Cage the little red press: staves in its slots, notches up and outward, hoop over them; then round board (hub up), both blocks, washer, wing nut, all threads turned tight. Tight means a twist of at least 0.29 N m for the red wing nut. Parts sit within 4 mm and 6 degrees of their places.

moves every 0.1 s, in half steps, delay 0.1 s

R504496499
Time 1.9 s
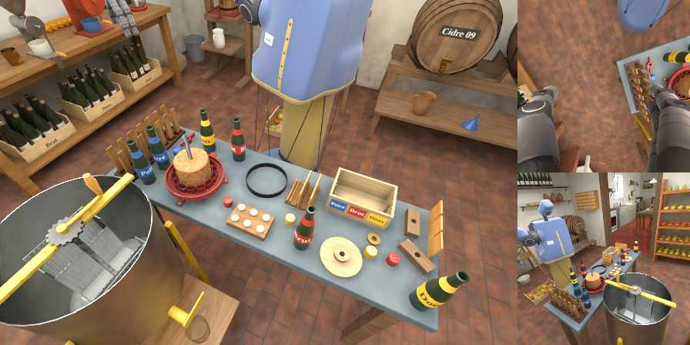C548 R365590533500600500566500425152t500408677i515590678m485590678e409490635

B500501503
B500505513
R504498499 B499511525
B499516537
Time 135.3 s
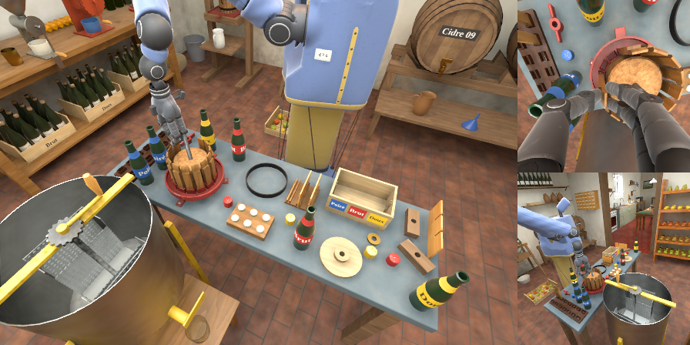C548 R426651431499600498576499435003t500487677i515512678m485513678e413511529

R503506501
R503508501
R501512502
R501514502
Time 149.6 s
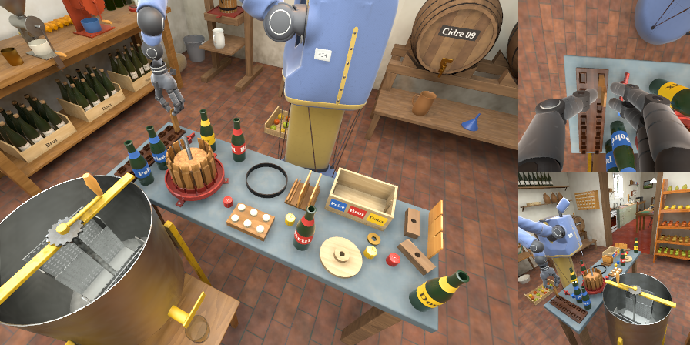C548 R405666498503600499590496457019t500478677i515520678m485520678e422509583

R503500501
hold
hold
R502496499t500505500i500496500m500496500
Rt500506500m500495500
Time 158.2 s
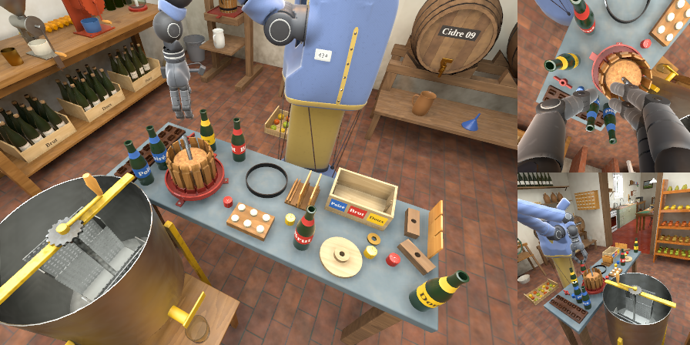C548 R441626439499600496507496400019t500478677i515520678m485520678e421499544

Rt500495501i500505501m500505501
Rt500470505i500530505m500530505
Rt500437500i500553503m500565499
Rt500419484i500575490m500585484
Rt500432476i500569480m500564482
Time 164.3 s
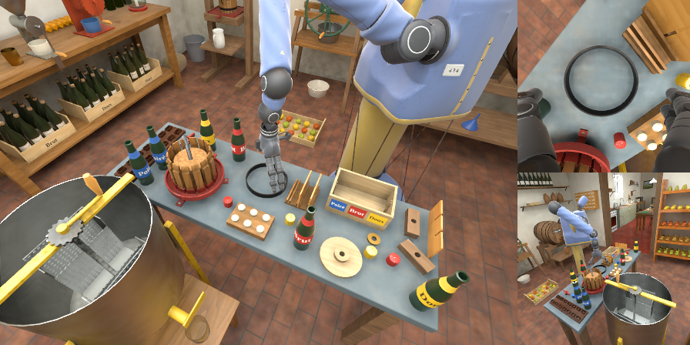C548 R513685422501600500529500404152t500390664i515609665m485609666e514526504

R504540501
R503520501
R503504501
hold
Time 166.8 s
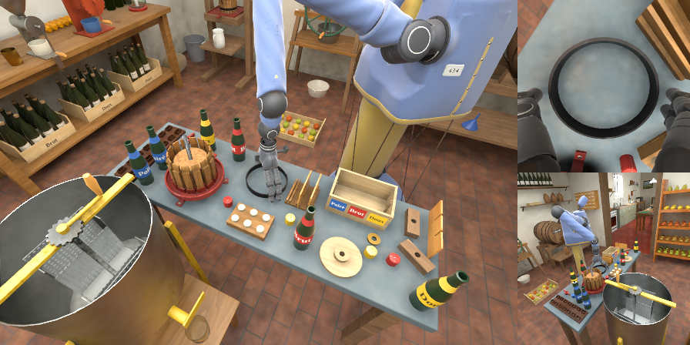C548 R513698423500600500528500404152t500390664i515609665m485609666e511532500

Rt500511508i500488509m500487509
Rt500510507i500487508m500487508
Rt500509505i500493504m500495503
Rt500501501i500496502m500498501
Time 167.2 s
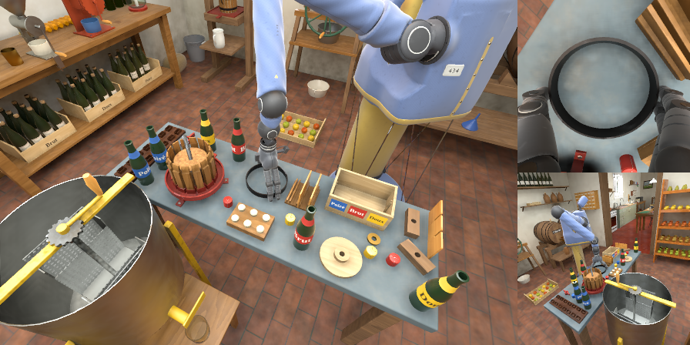C548 R513698423500600500528500404152t500400672i515598674m485597674e511532500

Rt500509503i500491503m500492502
Rt500516506i500485505m500485505
R501488502t500520507i500483506m500484506
R501464502t500520508
R501434502
R499408503
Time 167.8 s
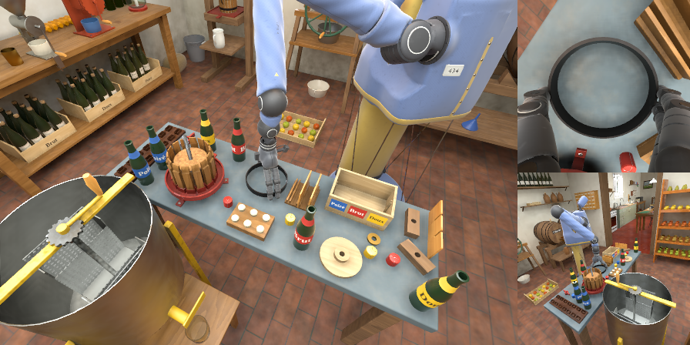C548 R512696423500600500528500404152t500402673i515595675m485595675e512530501

R494394502
R484382501
R468378500
R456380500
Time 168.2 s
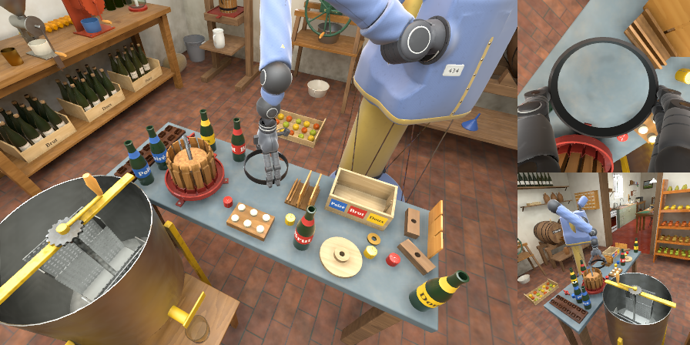C548 R511674423500600500528500404152t500402673i515595675m485595675e520517509

R442384498
R432394497
R419400497
R411410497
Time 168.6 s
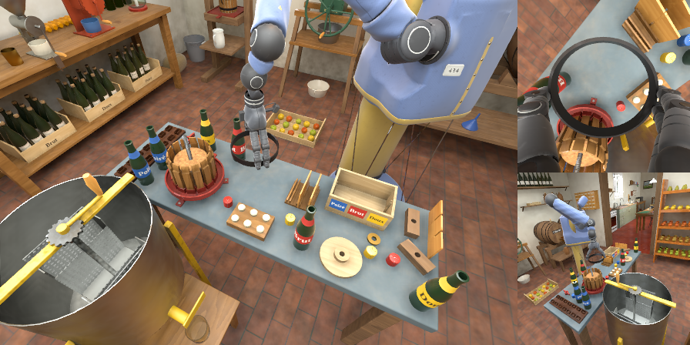C548 R498649422500600500528500404152t500402673i515595675m485595675e528506515

R405420497
R394430496
R389442496
R386452497
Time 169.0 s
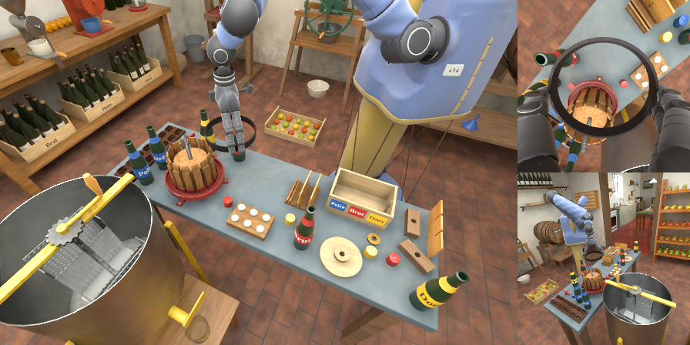C548 R473630421501600500528499404152t500402673i515595675m485595675e531500508

R381470496e481516426
R379492497e471532417
R396522498e462548426
R432558499
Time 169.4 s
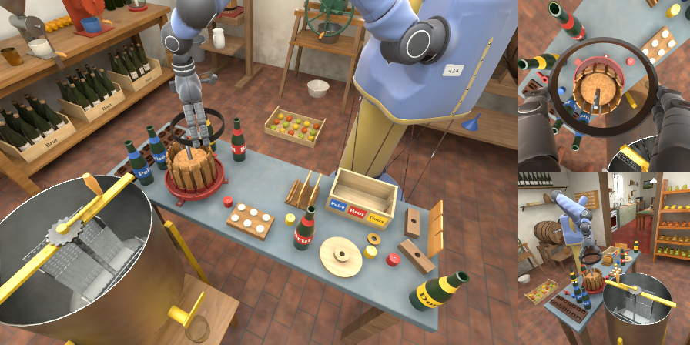C548 R450625420501600500528499404152t500402673i515595675m485595675e529503497

R466578500
R490578503
R503564503
R507552502
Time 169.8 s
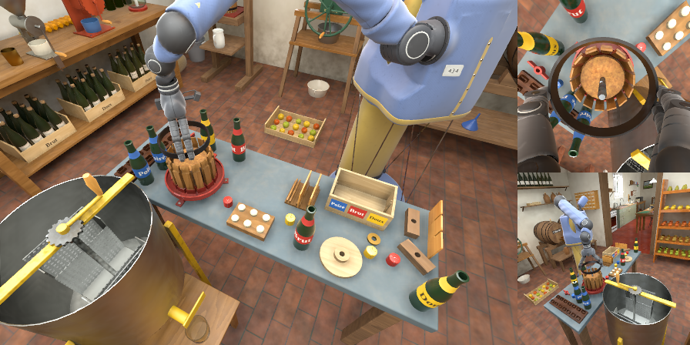C548 R439641419501600500528500404152t500402673i515595675m485595675e521513491

R504532501
R504512501
hold
hold
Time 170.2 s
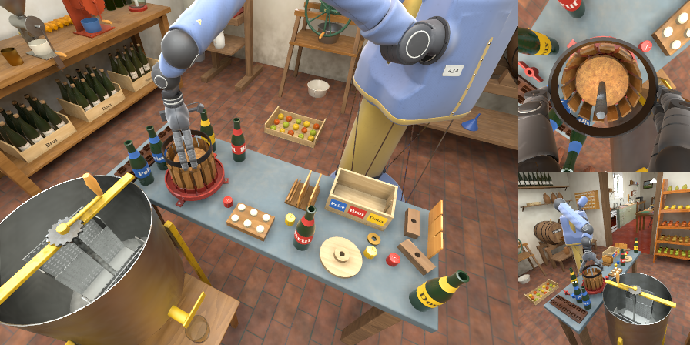C548 R440650419500600500528500404152t500402673i515595675m485595675e518518492

hold
R501496502
hold
hold
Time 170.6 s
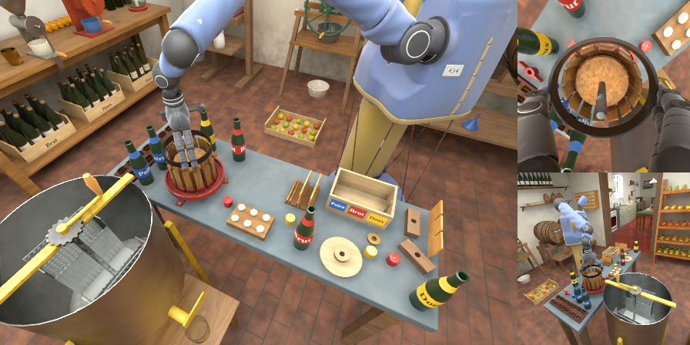C548 R440649419500600500528500404152t500402673i515595675m485595675e518518492

R501494504
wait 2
R503496501
hold
R503496503
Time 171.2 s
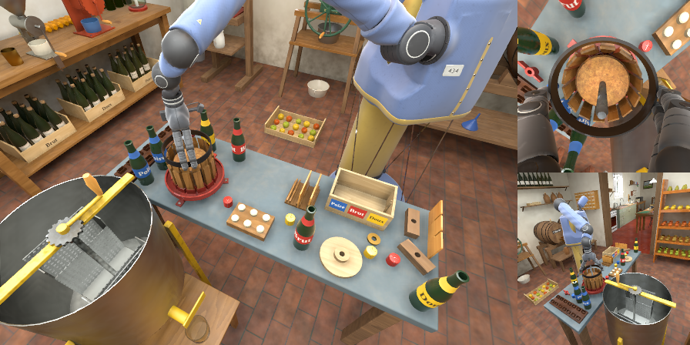C548 R440650419500600500528500404152t500402673i515595675m485595675e518518492

R504496507499500503500
R504498507
R504502505
R503508501
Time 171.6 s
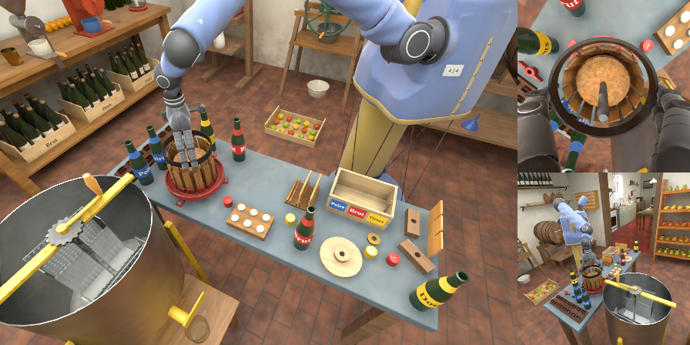C548 R440650420499600499528500404152t500402673i515595675m485595675e518518494

R503512501
R503516501
R503522501
R503522501
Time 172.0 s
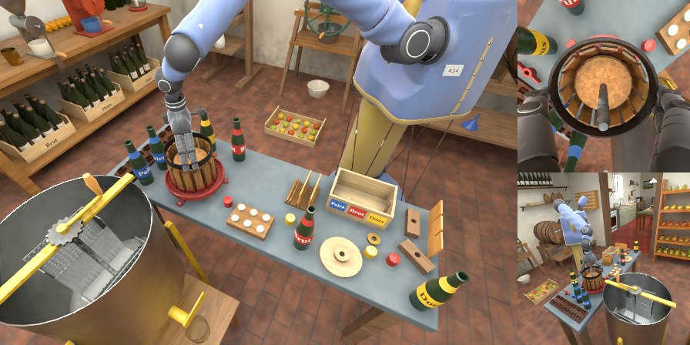C548 R440654420499600500528500404152t500402673i515595675m485595675e517521493

R503518501
R503508501
hold
R503496503
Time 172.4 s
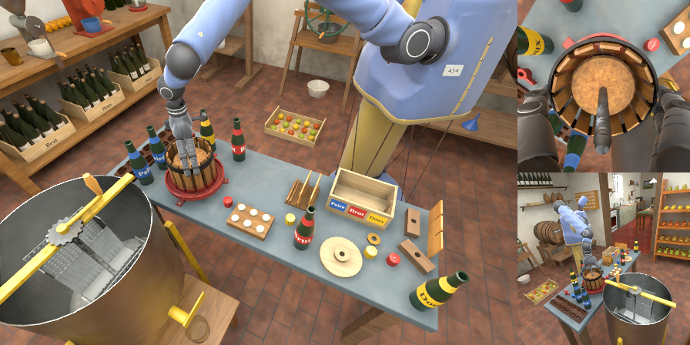C548 R440658420499600500528500404152t500402673i515595675m485595675e516522493

hold
R501498502t500516506i500488504m500489504
Rt500506503i500496502m500496502
Rt500499500i500501500m500501500
Rt500498499i500502499m500502499
Rt500497498i500503498m500503498
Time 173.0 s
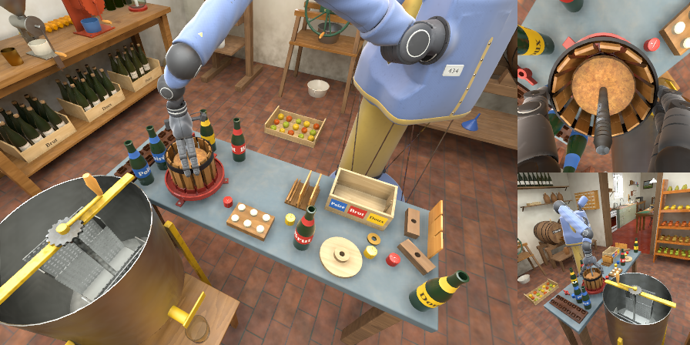C548 R440659420499600500528500404152t500399672i515598674m485597674e516522493

Rt500497497i500504497m500504497
Rt500493494i500508494m500508494
Rt500495496i500506496
Rm500505497
Rt500499500
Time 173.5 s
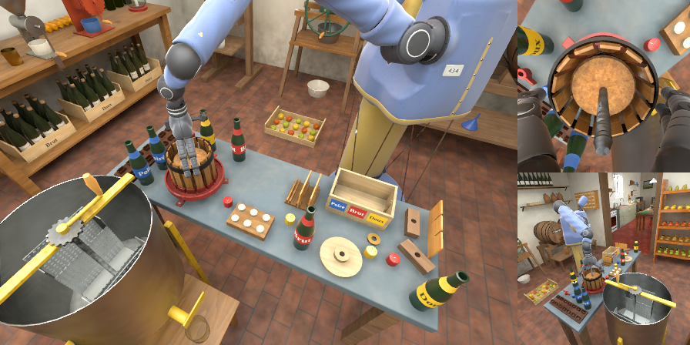C548 R440659420499600500528500404152t500393667i515604669m485604669e516522493

R503494501
R503480501
R503462503
R503446503
R503444501
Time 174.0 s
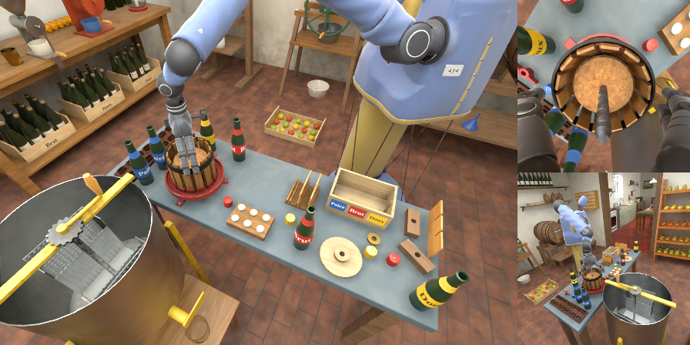C548 R440655420499600499528500404152t500393667i515605669m485606669e517520494

R503460501
hold
hold
hold
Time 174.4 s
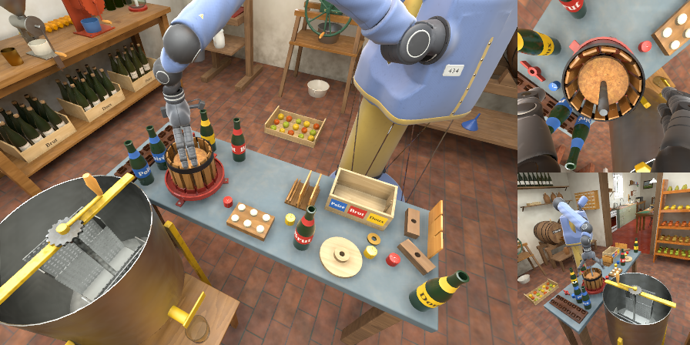C548 R440647420499600499528500404152t500393667i515605669m485606669e519517494

hold
hold
R503494501
R504494501e498504486
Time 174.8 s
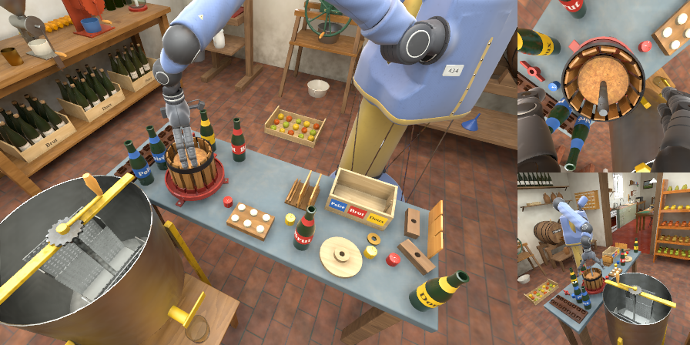C548 R440647420499600499528500404152t500393667i515605669m485606669e519517494

hold
R503496503
hold
hold
R501472502t500508506i500492506m500491506
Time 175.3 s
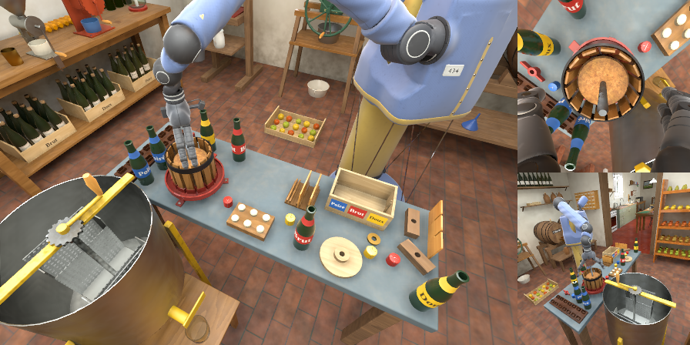C548 R440647420499600499528500404152t500393667i515605669m485606669e520516493

R503444501t500512508i500488508m500487508
R506418500t500513508i500487508m500487508
R515408495t500513505i500486505m500488505
R548420474t500510503i500486503m500488503
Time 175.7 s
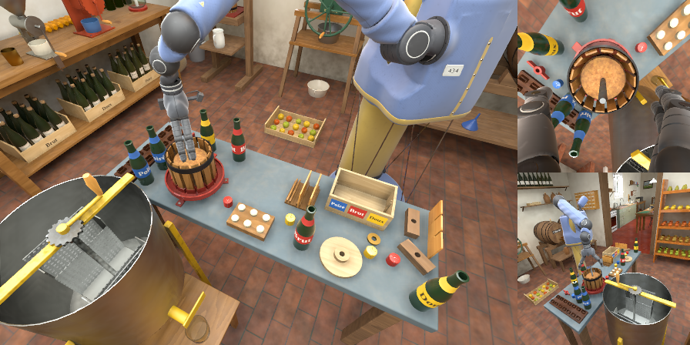C548 R441637420499600499528500404152t500403674i515595676m485595676e523510494

R587444449t500507501i500489501m500490501
R608466436t500502500i500489500m500488500
R615480432t500503500i500490500m500489500e512484486
R616488431t500510500i500489500m500489500
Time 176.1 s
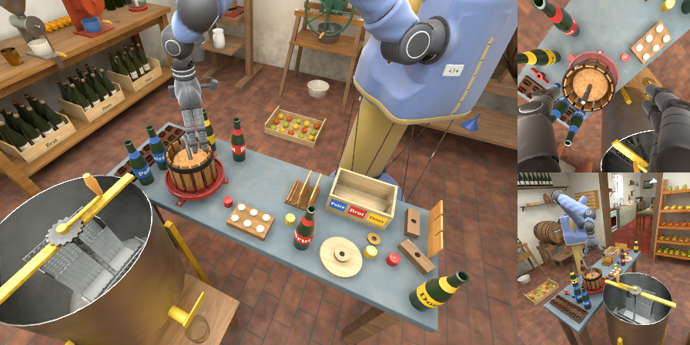C548 R457624410498600499528500404144t500413677i515579679m485581678e529502495

R616492431t500511500i500489500m500489500
R616498431t500510500i500490500m500489500
R617500433t500508500i500490500m500489500
R615502432t500508500i500489500m500489500
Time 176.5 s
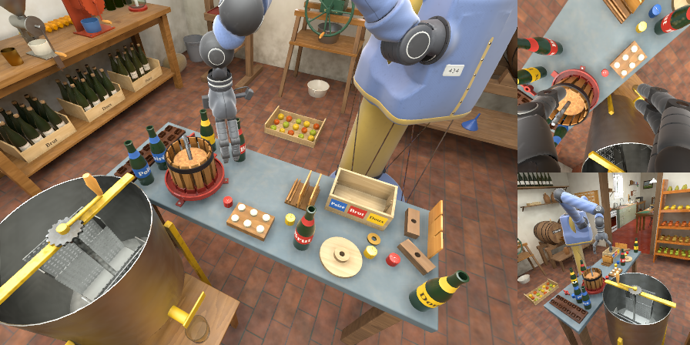C548 R482623395498600500528500404120t500424677i515566679m485567678e531499492

R616504431t500509500i500489500m500488500e494510454
R617508433t500509500i500489500m500488500e496510449
R617510433t500510500i500489500m500488500
R615512434t500510500i500488500m500489500
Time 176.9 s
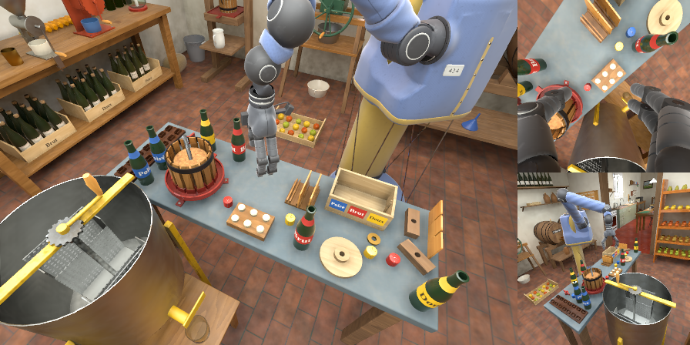C548 R511625378498600500528500404093t500436677i515552679m485551678e531500481

R613512432t500510500i500495500m500495500
R615514432t500509500i500495500m500495500e501516424
R615518432499500498500t500509500e507512418
R615522434i500499500m500499500e510516415
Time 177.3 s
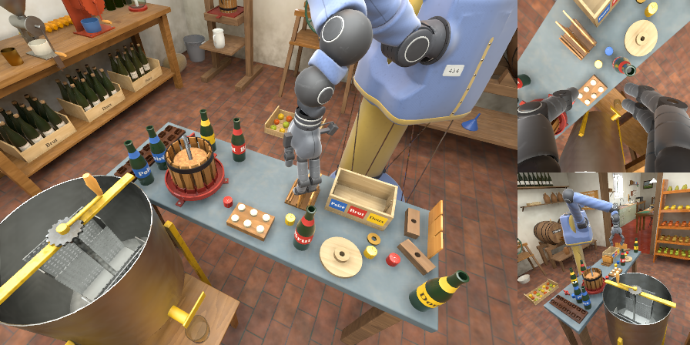C548 R533628364499600500528500404075t500446677i515544679m485544678e532502470

R613524434t500504499i500494499m500495499e514518413
R611530435t500503500i500499500m500499500e519518410
R608540436t500502500i500498500m500499500e522520407
R594560445t500509499i500495499m500495499e519530408
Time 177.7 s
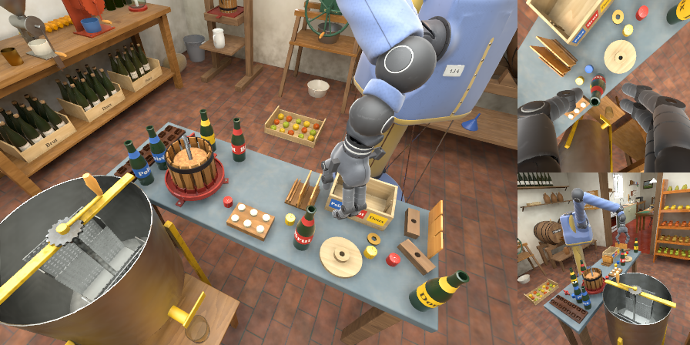C548 R558634350498600501528501404065t500453677i515540678m485540678e538503450

R573582458t500503500i500501500m500501500e510542415
R541608476e494558428
R513624494e480570443
R499622503499500496500e476574453
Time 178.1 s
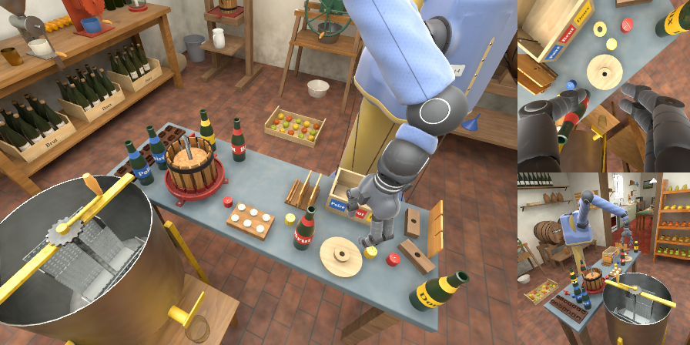C548 R574652340499600501528501404060t500458677i515540678m485540678e542510431

R499612503e482568457
R501596502e487560460
R501578504e490550468
R501560504e492540475
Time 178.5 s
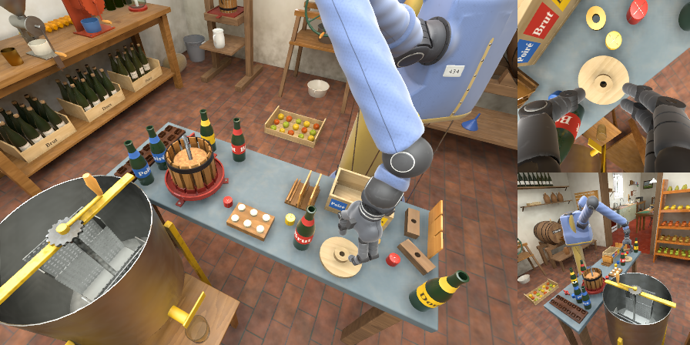C548 R574678340500600501528501404062t500457677i515541678m485541678e540523420

R501544502e494532481
R501522502e496520489
hold
hold
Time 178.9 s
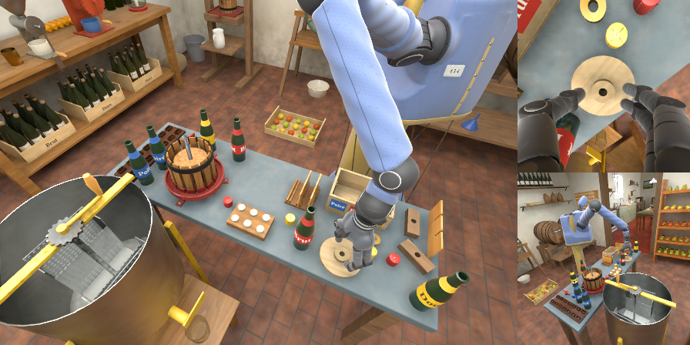C548 R574688340500600501528501404062t500457677i515541678m485541678e539529416

hold
hold
hold
R499498503
R499498503
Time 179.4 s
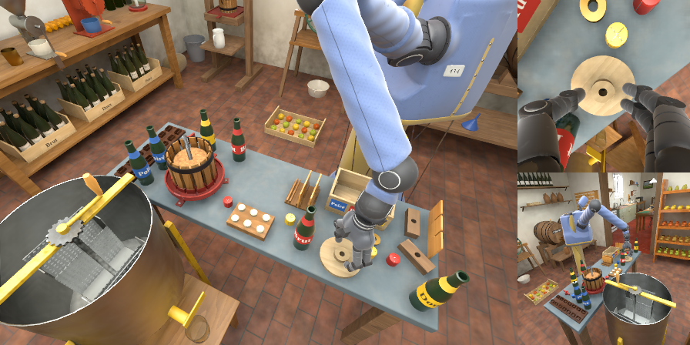C548 R574688340500600500528500404062t500457677i515541678m485541678e539529417

hold
hold
R499512503498500501500
R497524503
R499526504
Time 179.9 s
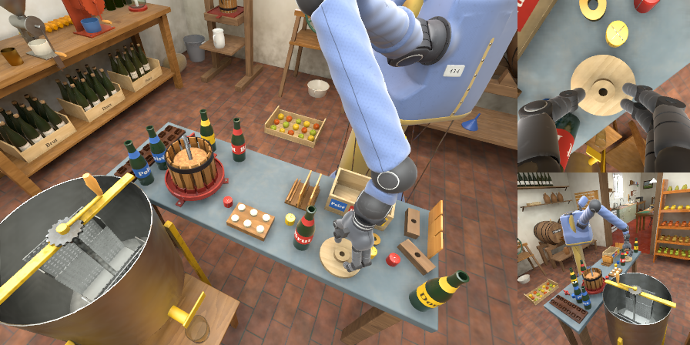C548 R573689340500600500528500404062t500457677i515541678m485541678e539530416

R501518502
R501510502
R503500501
hold
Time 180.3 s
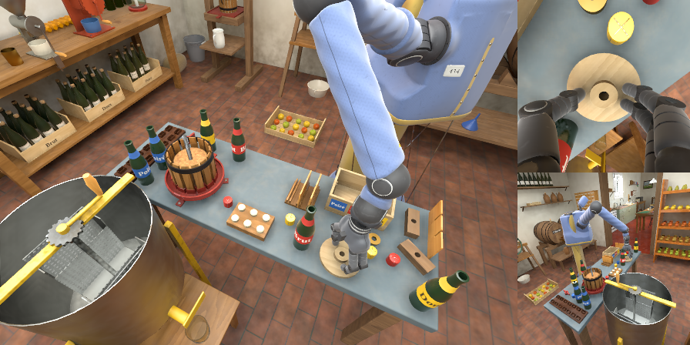C548 R573694340500600500528500404061t500457677i515541678m485541678e538532415

Ri500501500
Rt500504500i500496500m500496500
Rt500512500i500488500m500488500
hold
Rt500513500i500488500m500488500
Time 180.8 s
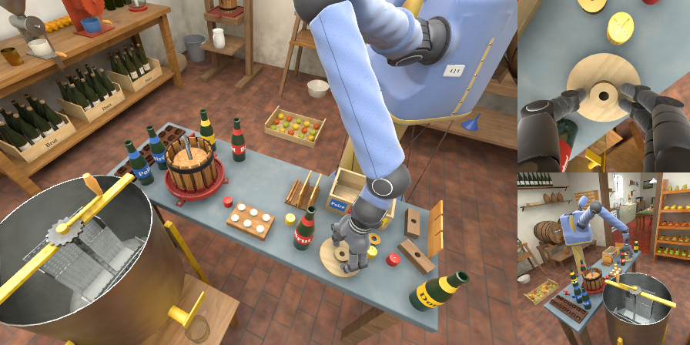C548 R573694340500600500528500404051t500462677i515535678m485535678e539532415

Rt500504499i500498500m500498500
Rt500509498i500495499m500495499
Rt500514495i500491497m500491497
Rt500516495m500490497
R503494501t500516495i500490497m500490497
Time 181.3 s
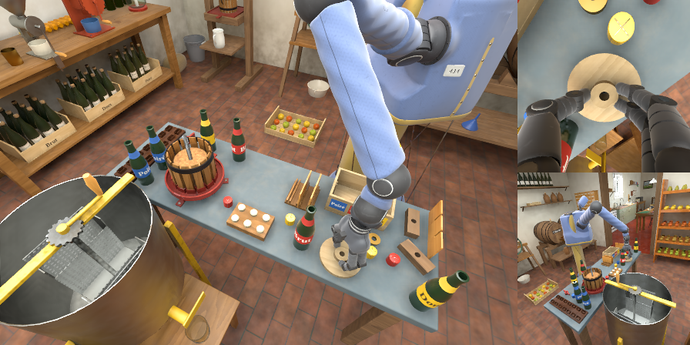C548 R573694340500600500528500404038t500468676i515528677m485528677e539532414

R501472502t500515496
R501442502
R503410503
R504390505e504446539
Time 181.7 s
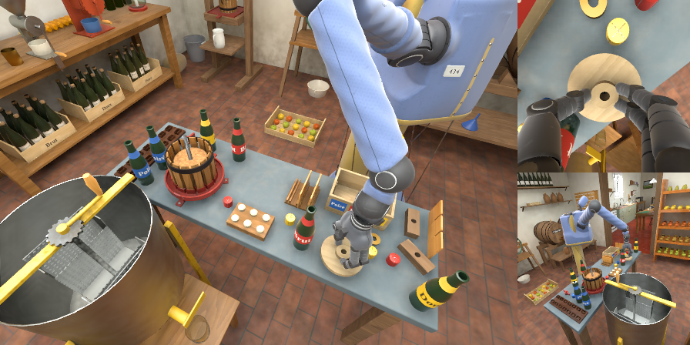C548 R573686340500600499528499404037t500469676i515528677m485528677e538530418

R501374504e512438542
R501364502e513436546
R495362504e513440548
R484362509e505448555
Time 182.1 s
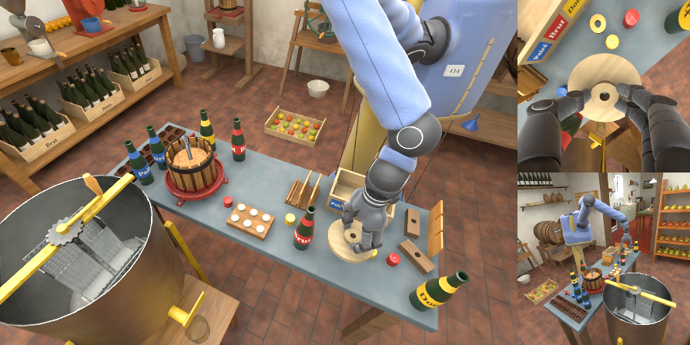C548 R573659341500600499528499404037t500469676i515528677m485528677e539516429

R461380527e486470568
R436398542
R417420554
R404432560
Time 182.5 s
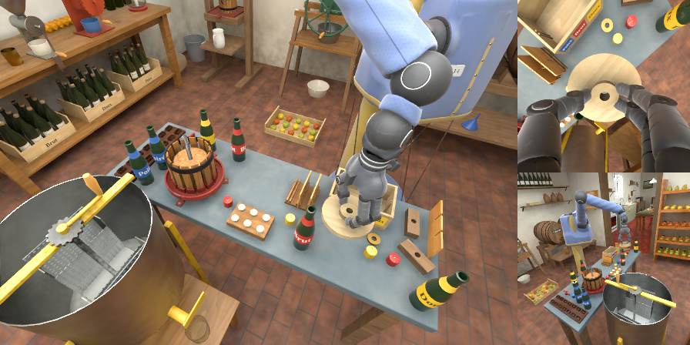C548 R562635347501600499528499404037t500469676i515528677m485528677e536507446

R399446566
R394456568e487490576
R389464572e490488573
R387468572e492490568
